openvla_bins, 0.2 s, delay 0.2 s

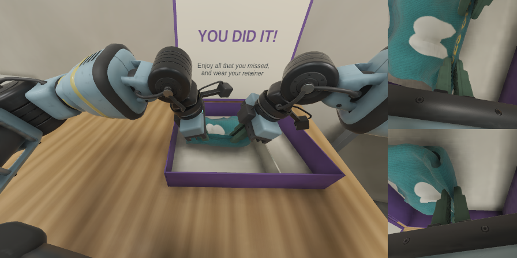R 121 24 382, -34 53 78, -3 82 -57, 7. L 32 19 385, 34 53 78, 0 83 -56, 6. Base. Head 12 42. Camera 360, 0 -74 -67

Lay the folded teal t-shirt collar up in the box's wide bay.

129 141 127 122 127 128 19 128 140 128 122 128 128 10 128 128 128 128 128
